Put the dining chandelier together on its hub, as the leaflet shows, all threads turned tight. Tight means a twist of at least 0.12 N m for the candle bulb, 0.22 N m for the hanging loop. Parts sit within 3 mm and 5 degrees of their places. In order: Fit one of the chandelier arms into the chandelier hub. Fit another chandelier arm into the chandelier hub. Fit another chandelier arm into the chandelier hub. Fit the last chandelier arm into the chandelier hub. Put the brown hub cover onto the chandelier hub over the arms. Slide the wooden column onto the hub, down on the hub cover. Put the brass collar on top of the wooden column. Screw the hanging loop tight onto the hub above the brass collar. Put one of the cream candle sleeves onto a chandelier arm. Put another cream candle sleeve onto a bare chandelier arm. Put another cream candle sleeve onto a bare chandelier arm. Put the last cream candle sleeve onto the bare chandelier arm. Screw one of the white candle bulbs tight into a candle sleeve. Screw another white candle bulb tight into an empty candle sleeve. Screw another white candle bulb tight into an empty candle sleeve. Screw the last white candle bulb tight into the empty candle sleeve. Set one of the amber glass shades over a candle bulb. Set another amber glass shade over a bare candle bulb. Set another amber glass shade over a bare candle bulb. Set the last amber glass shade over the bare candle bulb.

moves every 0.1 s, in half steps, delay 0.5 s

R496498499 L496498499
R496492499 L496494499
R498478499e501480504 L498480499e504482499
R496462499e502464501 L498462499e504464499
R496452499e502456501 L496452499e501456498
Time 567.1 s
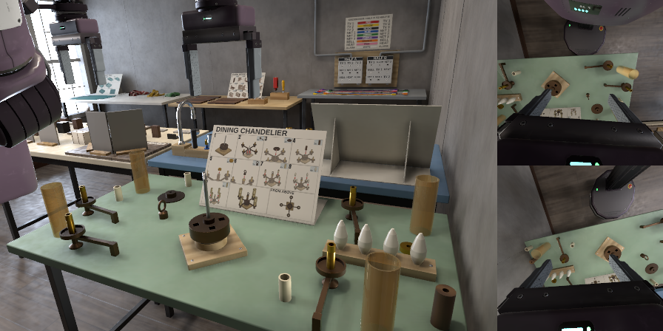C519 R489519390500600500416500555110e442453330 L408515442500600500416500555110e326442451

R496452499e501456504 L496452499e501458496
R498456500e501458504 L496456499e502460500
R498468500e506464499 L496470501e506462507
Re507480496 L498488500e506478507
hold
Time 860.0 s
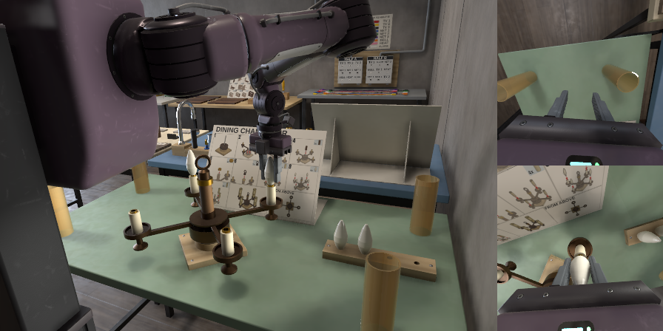C519 R512589469499600499565500424033e543494408 L371576536500600500560500580046e329488477

R499500496500606498500
R499500496500606498500e499506504
R500500498498606500500e496498507
R500500498498606499500e494496510
R500498498500606498500
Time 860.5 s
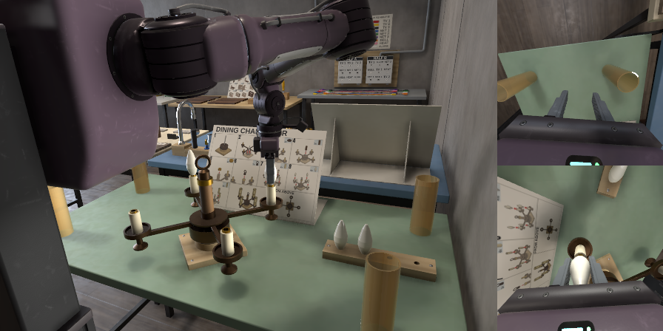C519 R512590469499600499462499408033e543494408 L371576536500600500560500580046e329488477

R499498496500604498500e497498505
R500500498500594500500
R501500498500578500500e497500505
R501500498500558500500
R501500498500540500500
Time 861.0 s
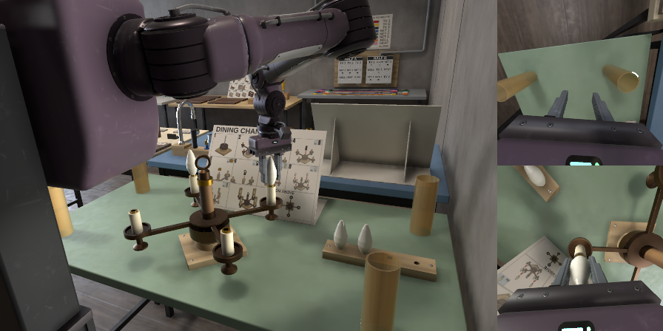C519 R511590469499600499404499472033e543495408 L371576536500600500560500580046e329488477

R501500498500522500500
hold
R500500498500504500500
hold
hold
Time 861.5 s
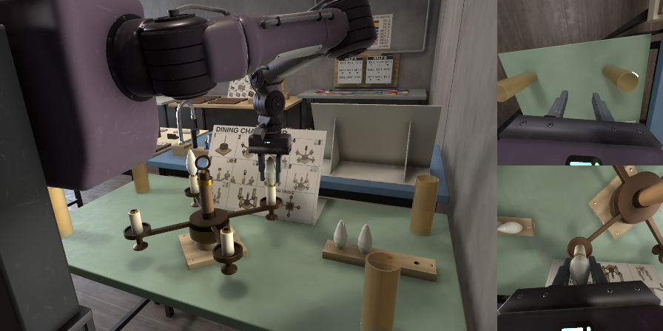C519 R511590469499600499407499536034e543494408 L371576536500600500560500580046e329488477

R500500498500502500520
hold
hold
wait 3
R501496496
R501490496500498500500
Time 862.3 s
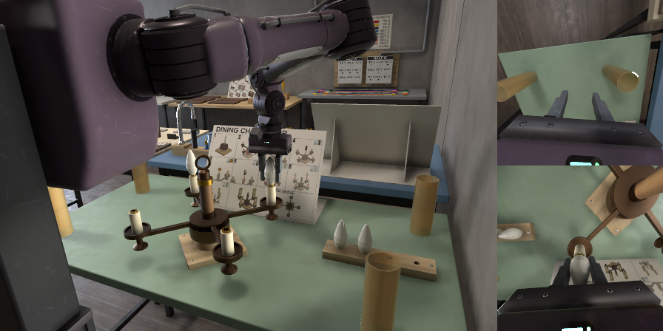C519 R511590469499600499407499537044e543495408 L371576535500600500560500580046e329488477

R501478498500494502500
R500464498500490502500e496474501
R500450498500482500500e492454502
R500434498500472500500e488442501
R499418496500462500500e486440495
R501406498500452500500e483430490
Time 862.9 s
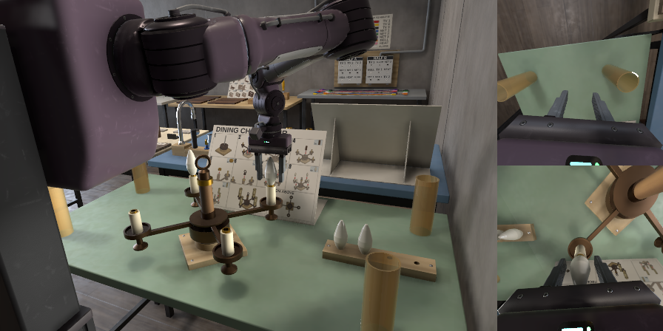C519 R511588469498600499407499536053e543494407 L371576536500600500560500580046e329488477

R509408494500448500500e482436486
R526428487500446500500e491456480
R543472481500446500500
R551530479500446500500
R551574479500446500500
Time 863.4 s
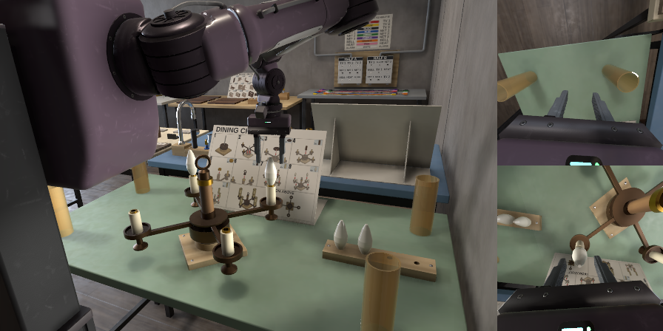C519 R511571469498600499401499511053e541478404 L371576536500600500560500580046e329488477

R549592480502446500500
R547592480502446500500e517546496
R542588479502446500500e516554498
R541584482502450500500e516556496
R537574483502458500500e512550497
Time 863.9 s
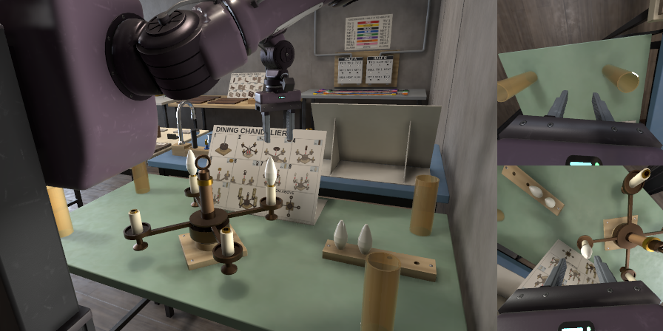C519 R520565466499600498408499461053e543476398 L371576535500600500560500580046e329488477

R532562486502468500500e508540498
R524548490501480498500e506536499
R515532492500488498500e504532501
R505514495e501516504
hold
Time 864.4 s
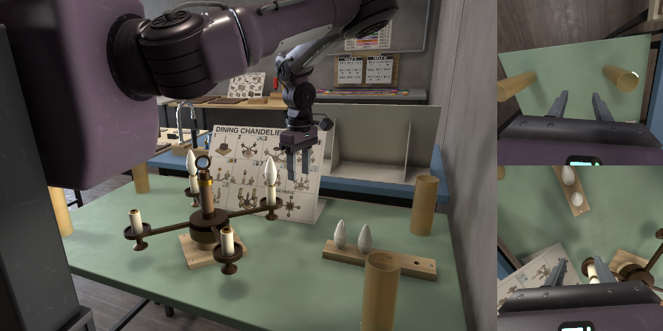C519 R533589461500600499437499422053e547489396 L371576535500600500560500580046e329488477

R500498498
hold
B497499500
B487497500
B473495500
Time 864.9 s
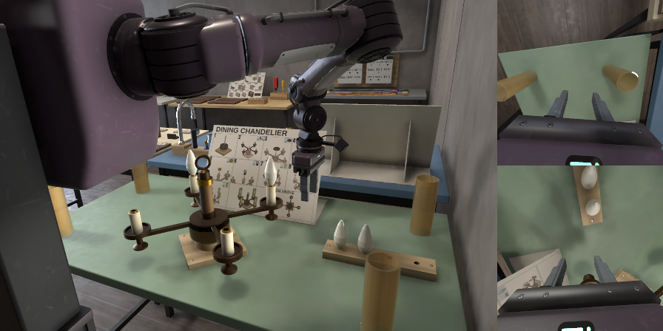C519 R537599459500600499449499414053e548495395 L371576535500600500560500580046e329488477

B459492500
B450490500
B448489500
B453490499
B465493499
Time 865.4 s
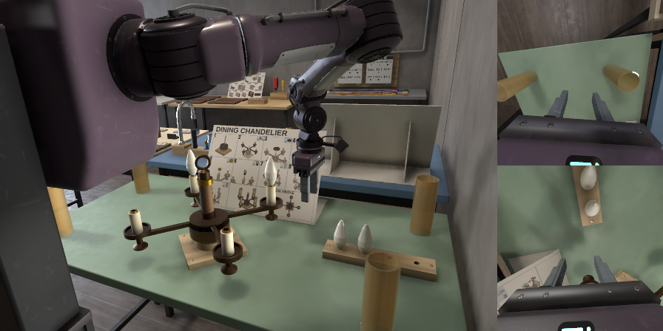C519 R537599457500600498449499414053e547495389 L371577533499600499560501580046e328488471

B480496500
hold
hold
hold
hold
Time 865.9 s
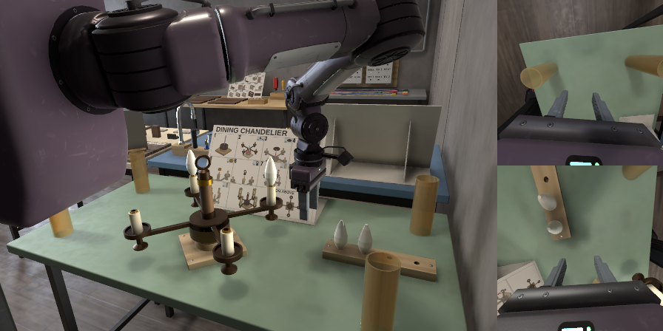C519 R532598428500600500448500414053e543495364 L366575504500600501561500580046e324488447

hold
hold
hold
hold
hold
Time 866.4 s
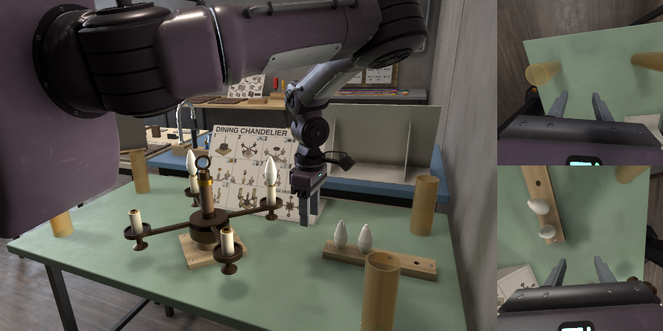C519 R532599428500600499449499414053e542495363 L366577505499600499560501580046e324488445

hold
R520498499500490500500
R542496502500478500500
R561498506502464500500
R576498508502450500500e498510509
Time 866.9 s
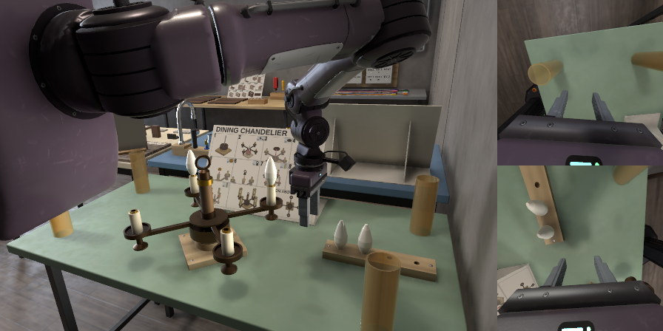C519 R532599427500600499448499414053e542495362 L365576503500600500560500580046e324488445

R589498511500440500500e496508517
R596500511500434502500e495512522
R587502510500438500500e494516526
R574508507500446500500e492522533
R550518504500460500500
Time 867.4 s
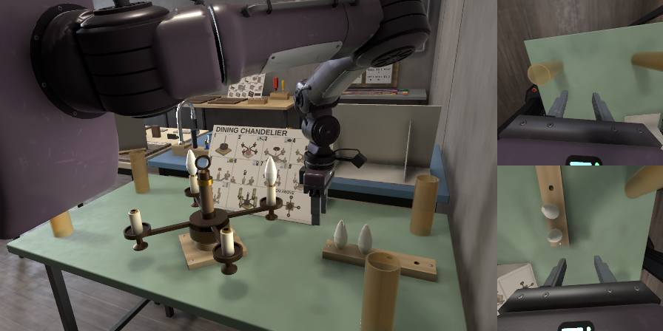C519 R542599428501600500468500405053e542495362 L365576503500600500560500580046e324488445

R529524501502476500500
R513516501502488500500
hold
hold
hold
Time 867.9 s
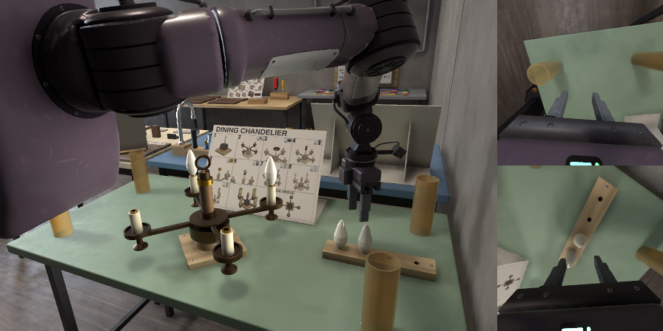C519 R565600431500600499521500402053e541500369 L365576503500600500560500580046e324488445

hold
hold
R496498499
hold
hold
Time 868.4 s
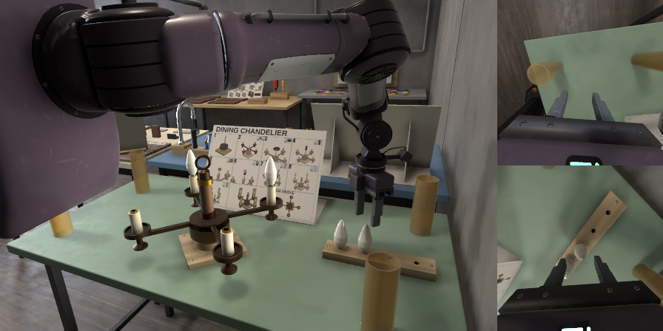C519 R567603432500600500529500404053e540501370 L365576503500600500560500580046e324488445

hold
R499516494e494504516 Le508490506
R501534494
R499552494
R499562496
R500558498
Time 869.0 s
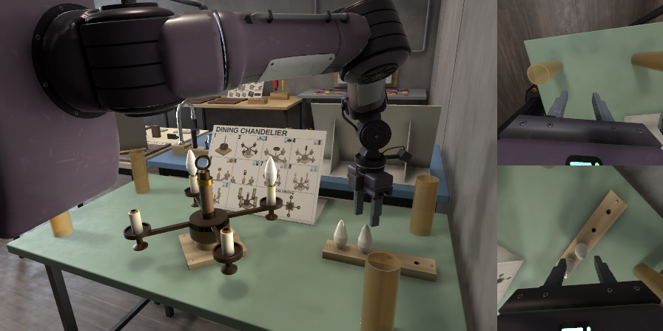C519 R567603432500600500529500404053e540501370 L365576503500600500560500580046e324488445

R500550498
R497538497
R497526497
hold
R500502498
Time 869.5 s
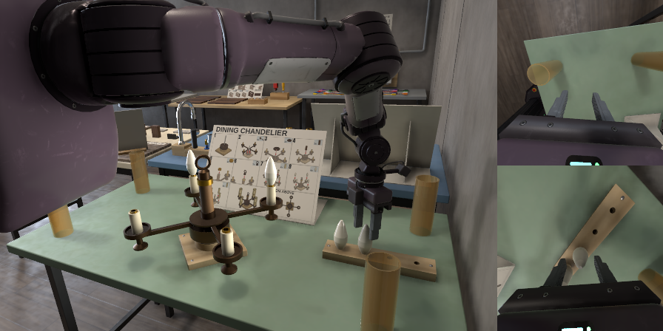C519 R567616431500600500529500404053e538507374 L365576503500600500560500580046e324486445

hold
hold
R498496499500500498472
hold
R499498496500500500500
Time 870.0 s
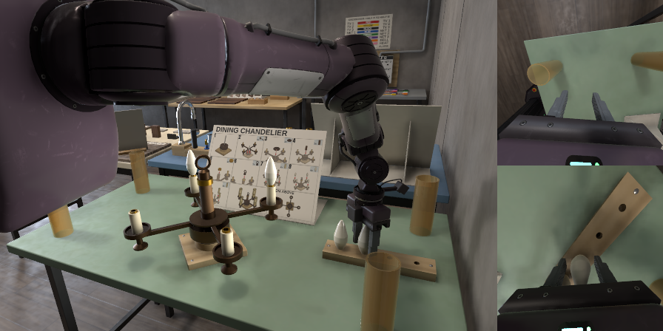C519 R567624431500600500529500404053e536512376 L365576503500600500560500580046e324486445

hold
hold
hold
R498496499
R498486499
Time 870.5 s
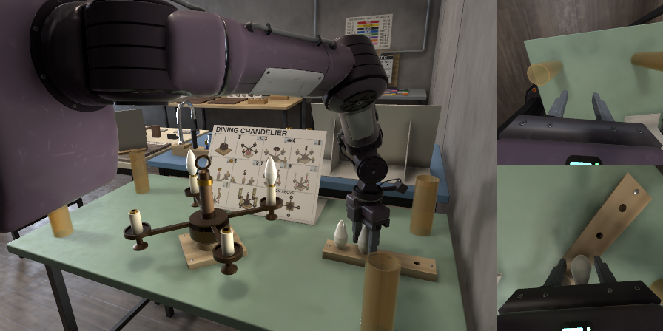C519 R567624432500600500529500404045e536511376 L365576503500600500560500580046e324486445

R500472498
R499454496
R497436497500498500500
R493418498500488500500
R485406499500474500500
R467406500500458502500
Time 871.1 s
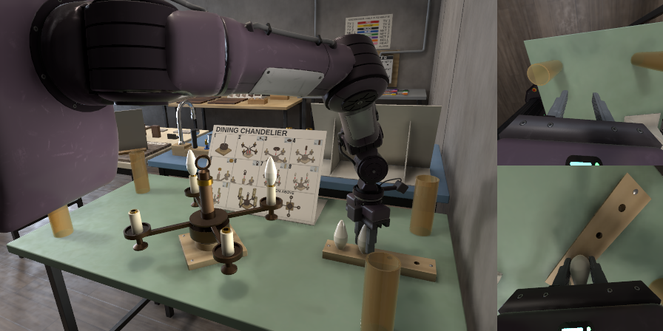C519 R567622432500600500529499404033e537510375 L365576503500600500560500580046e324486445

R446414499499446502500
R428432499498438500500
R418452502500432500500
R412470501500432500500
R408478502500432500500
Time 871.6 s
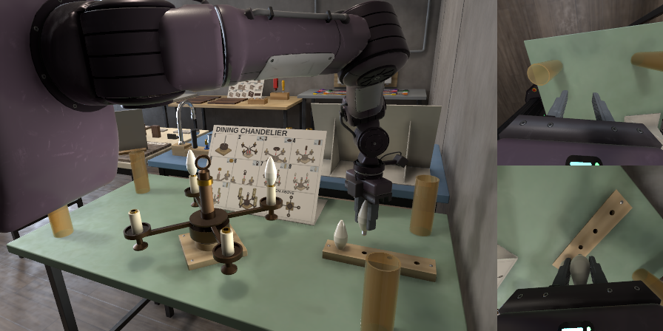C519 R565602432501600500542500409033e541497367 L365576503500600500560500580046e324486445

R406482503499432502500
R408484502499432502500
R408484502500432502500
R406484503500432500500
R406484503500434500500
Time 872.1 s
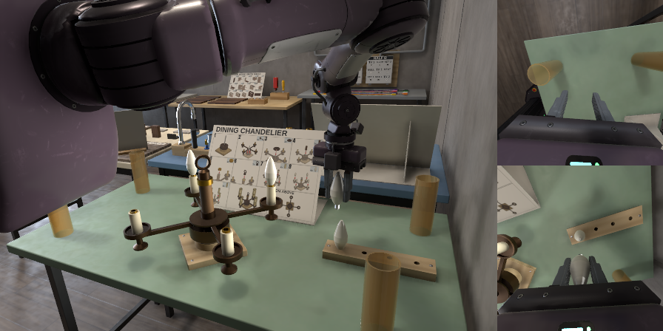C519 R544588432501600500587500450033e542489363 L365576503500600500560500580046e324486445

R408484502500434502500
R408484502500432502500
R408484502500432500500e471478548
R408484502500432500500e465476552
R408484502498432500500
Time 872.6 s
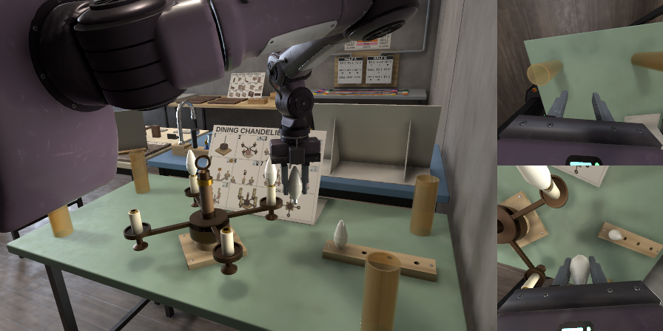C519 R516583434500600500598500519033e539485369 L365576503500600500560500580046e324486445

R408484502499434502500
R410484502500434502500
R410484502500432502500
R409484500500432500500
R408484502500432500500
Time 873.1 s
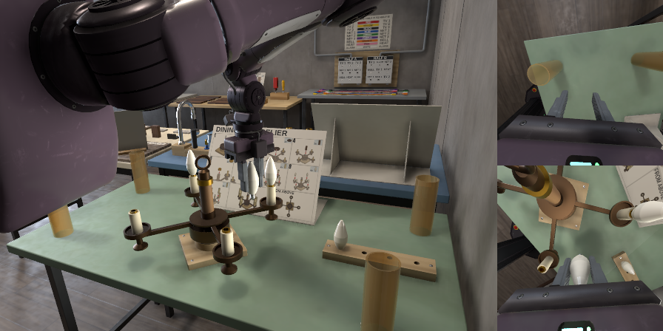C519 R493579435501600500571500571033e531479381 L365576503500600500560500580046e324487445

R408484502500432500500e435476547
R410484502500434500500
R410484502500434500500
R410486502500432502500
R410488502500432502500
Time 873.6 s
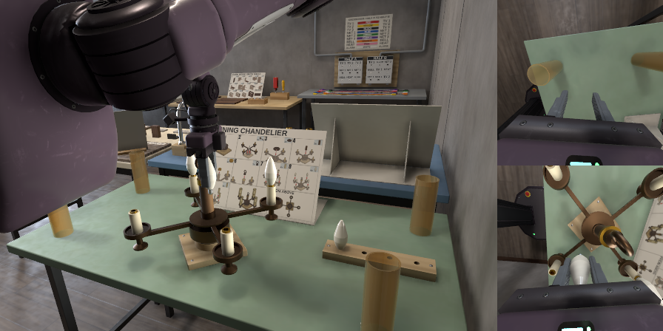C519 R468575436501600499514501599033e518475395 L365576503500600500560500580046e324487445

R408500502500436500500
R408514502500440500500
R428534501500452502500
R454546499500468502500
R481542497502482501500
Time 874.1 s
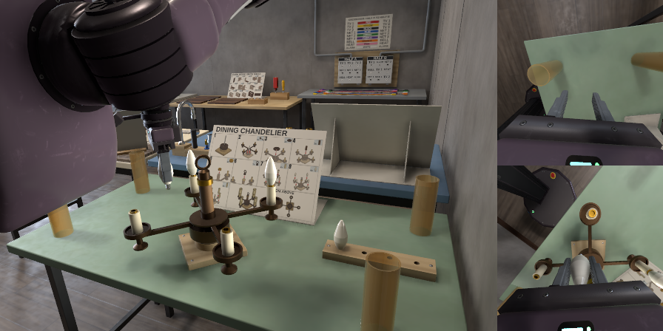C519 R442571437501600500451501587033e498469405 L365576503500600500560500580046e324487445

R497528497502490500500
R501516498
R500510498
hold
hold
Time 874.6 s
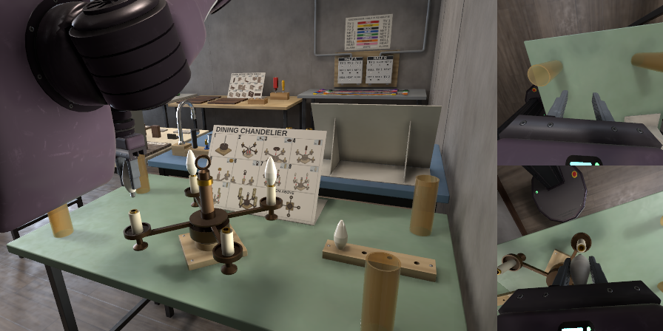C519 R423579438501600500418501557033e482473412 L365576503500600500560500580046e324486445

hold
hold
hold
hold
R503500497
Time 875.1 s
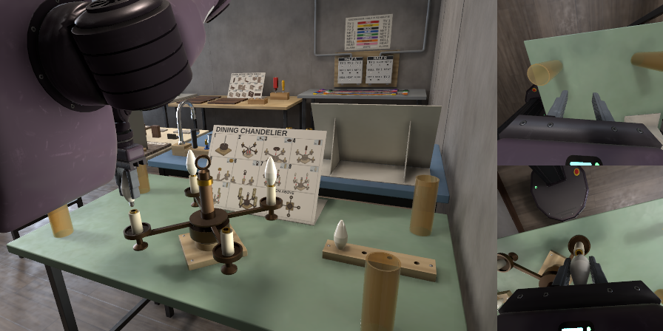C519 R423583438501600500416501555033e481475412 L365576503500600500560500580046e324486445

R505500497
hold
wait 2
R501500496
R501506496
R501510496
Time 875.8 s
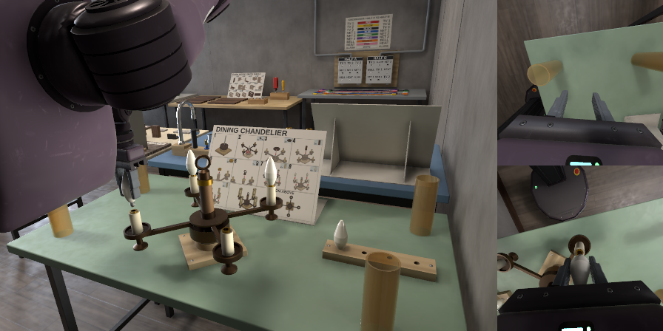C519 R423583438502600500416501555033e481475412 L365576503500600500560500580046e324487445

R499510496
R500508498
R501508498
R501510498
R501510498
R501508498
